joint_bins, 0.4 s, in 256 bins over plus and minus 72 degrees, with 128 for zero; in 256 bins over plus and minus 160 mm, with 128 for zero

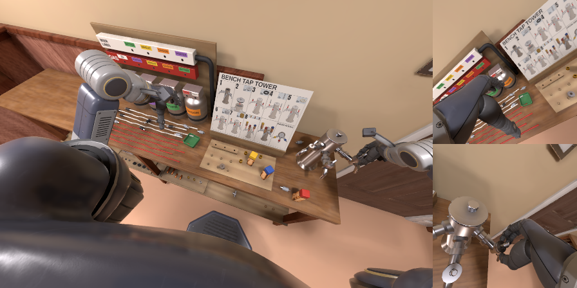R joints 75 90 -103 95 56 -54 60, 519 -421 1002, 0 0 -100, 90 -43 1, 19, tips 8 28 124, 24 66 125, 6 58 123, -10 42 56, -22 42 51. L joints 74 59 -49 129 61 -109 27, 382 293 1131, 0 0 -100, -100 0 0, 96, tips 15 12 123, 21 -106 124, 4 -106 125, -13 -107 122, -28 -104 102. Torso joints 655. Base. Camera 97 21 1502, 50 18 -85, 33 -94 0

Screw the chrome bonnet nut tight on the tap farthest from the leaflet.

129 129 129 129 129 127 127 108 131 120 128 128 134 128 128 141 129 128 128 131 128 126 131 128 128 128 128 128 128 128 255 128 128 128 128 128 128 128 128 128 128 128 128 128 128 128 128 128 128 128
